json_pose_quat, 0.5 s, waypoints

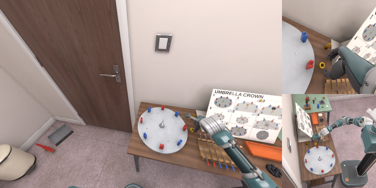R 552 -204 56, 0 0 -100, 97 -23 1, 40, tips 15 19 124, 24 74 126, 6 75 125, -10 40 66, -21 39 60. Base. Camera 132 25 637, 70 26 -67, 34 -94 0
{"arm": {"position": [0.552, -0.204, 0.056], "rotation": [0.003, 0.783, 0.622, 0.001], "gripper": 0.040, "thumb": [0.015, 0.019, 0.124], "index": [0.024, 0.074, 0.126], "middle": [0.006, 0.075, 0.125], "ring": [-0.010, 0.040, 0.066], "little": [-0.021, 0.039, 0.060]}, "base": [0.000, 0.000, 0.000]}

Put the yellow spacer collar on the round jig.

{"arm": {"position": [0.554, -0.198, 0.014]}}
